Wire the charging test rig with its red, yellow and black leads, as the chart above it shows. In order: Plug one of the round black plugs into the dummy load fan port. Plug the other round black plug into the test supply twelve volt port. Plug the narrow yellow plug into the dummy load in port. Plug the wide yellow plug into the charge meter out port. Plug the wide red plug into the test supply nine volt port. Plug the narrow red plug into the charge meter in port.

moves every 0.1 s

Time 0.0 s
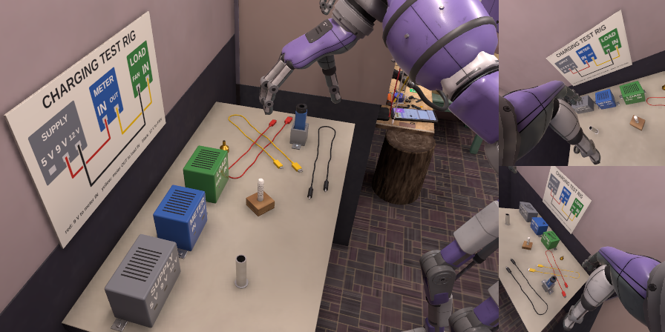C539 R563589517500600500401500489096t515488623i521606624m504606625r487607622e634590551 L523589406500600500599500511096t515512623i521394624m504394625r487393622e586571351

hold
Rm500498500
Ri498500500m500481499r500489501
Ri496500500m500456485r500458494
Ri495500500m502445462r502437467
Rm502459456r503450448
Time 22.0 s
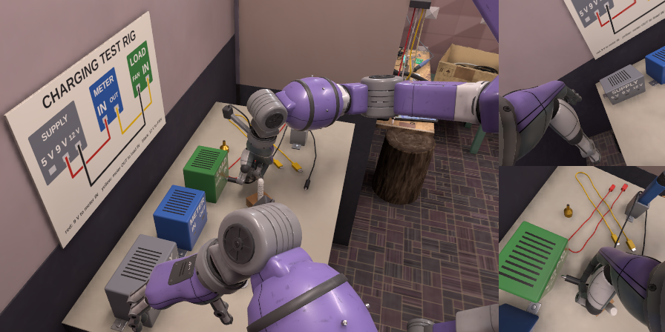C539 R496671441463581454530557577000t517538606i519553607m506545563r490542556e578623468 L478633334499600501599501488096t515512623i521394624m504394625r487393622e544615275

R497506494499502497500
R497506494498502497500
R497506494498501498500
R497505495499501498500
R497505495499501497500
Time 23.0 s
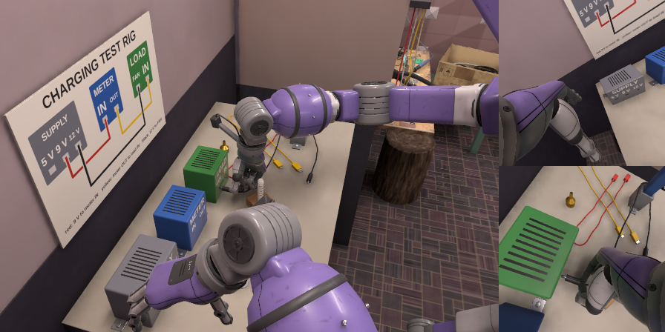C539 R493675438466582453536557573000t517538606i519553607m506545563r490542556e572624461 L478633334499600501599501488096t515512623i521394624m504394625r487393622e544615275

R495499502
R494499502
R493499502
R492499503
R491499503
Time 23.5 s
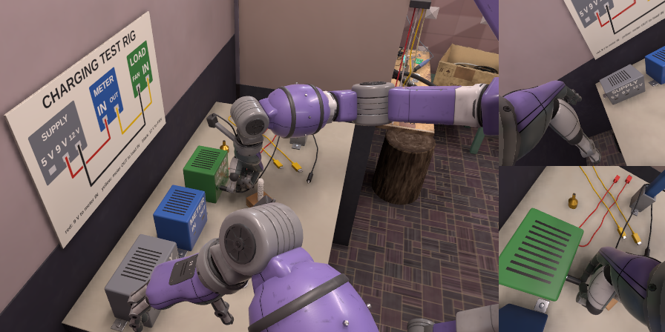C539 R491675439467582453536557573000t516538606i519554608m506545563r490542556e571623459 L479633334499600501599501488096t515512623i521394624m504394625r487393622e544615275

hold
hold
hold
R497499501r500501501
R498499500t501500499i500500498m500499504r500499504e500496501
R500500500t501494502i499507500r500499505
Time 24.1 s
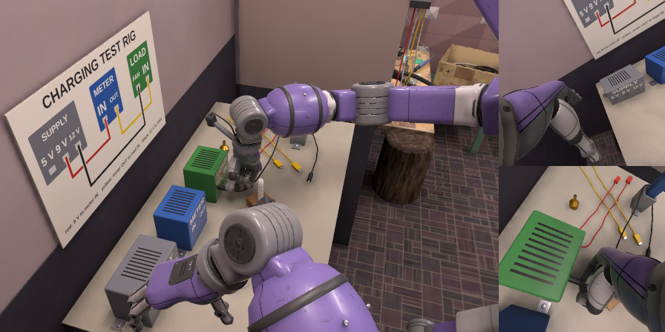C539 R490674439466582453536557573000t516538606i519554608m506544564r490542557e570623459 L478633334499600501599501488096t515512623i521394624m504394625r487393622e544615275

R501500500t501492501i499509500m500499509r500497507
Rt502491502i499508501r500499507
Rt501496500
Ri500501500m500500502
Rm500500502
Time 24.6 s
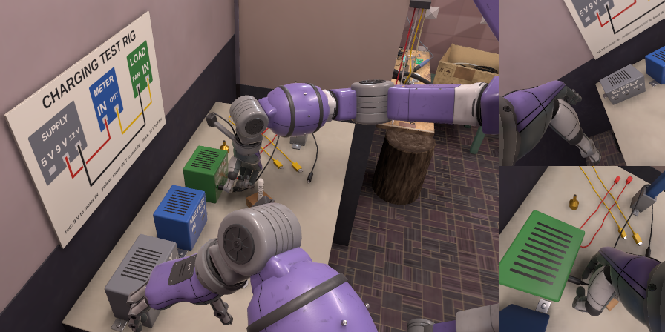C539 R491674439466581453536557574009t518530607i518564608m506543573r490540566e571622460 L478633334499600501599501488096t515512623i521394624m504394625r487393622e544615275

R501499500t500498500i500502500
R502493499
R504486499
R508480501501496499500
R512478503503491499500
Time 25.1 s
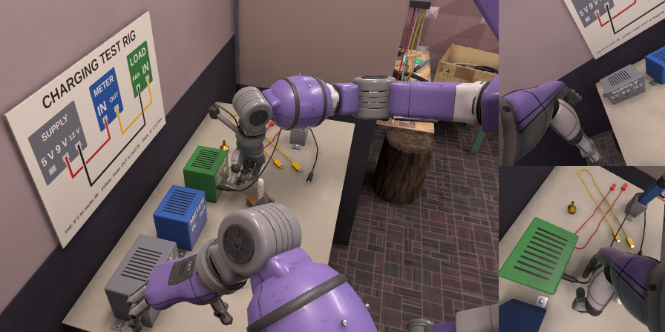C539 R493668439468582453533556576012t518528607i518566608m506543574r490540566e572621462 L478633334499600501599501488096t515512623i521394624m504394625r487393622e544615275

R515480506504487498500
R516482509505483497500
R517486510505482496500
R517489510506482497500
R516492509506482498500e512491514
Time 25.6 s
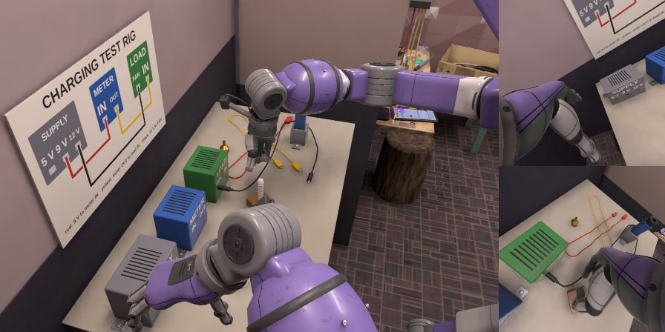C539 R503660444487588455510547588012t518528607i518566608m506543574r490540566e576616469 L478633334500600501599501488096t515512623i521394624m504394625r487393622e544615275

R516494509506482499500
R517496509506482499500
R517498509506482499500
R517499509507482500500
R516500508506483500500
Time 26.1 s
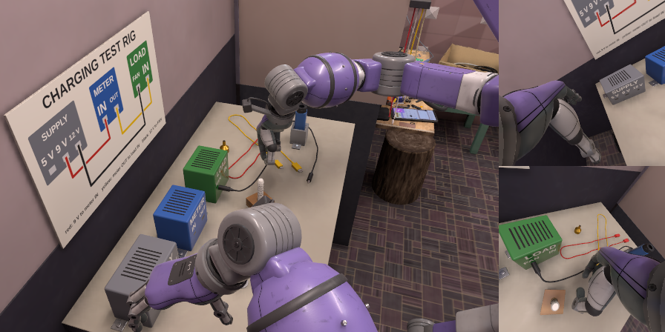C539 R513659449501593464479535591012t518528607i518566608m506543574r490540566e584614476 L478633334500600501599501488096t515512623i521394624m504394625r487393622e544615275

R516500508506483500500
R517500509506482500500
R518500509506482501500
R518500509506482502500
R518500508505482503500e525494514
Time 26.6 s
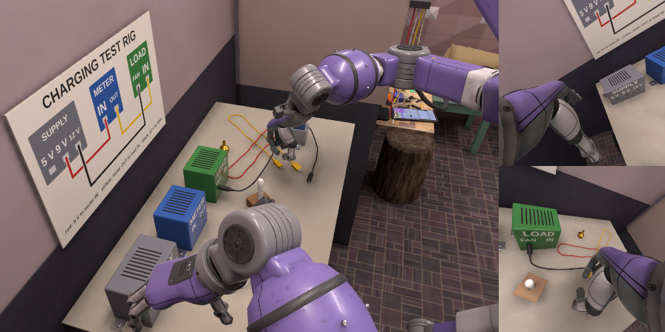C539 R522659455509597477449524582012t518528607i518566608m506543574r490540566e594612483 L478633334500600501599501488096t515512623i521394624m504394625r487393622e544615275

R518500508505482503500
R518500508505483503500
R517502508506483503500
R518505509506482503500
R518508509505483503500
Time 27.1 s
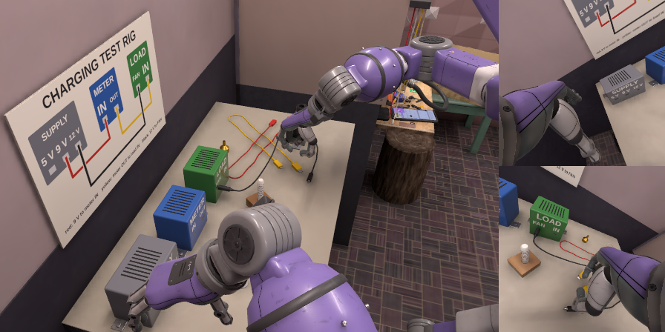C539 R532660460508599491423512562012t518528607i518566608m506543574r490540566e609610490 L478633334500600501599501488096t515512623i521394624m504394625r487393622e544615275

R519512509504483504500
R519515509503483505500
R518517509503483505500
R516517508503484505500
R513513506502488503500
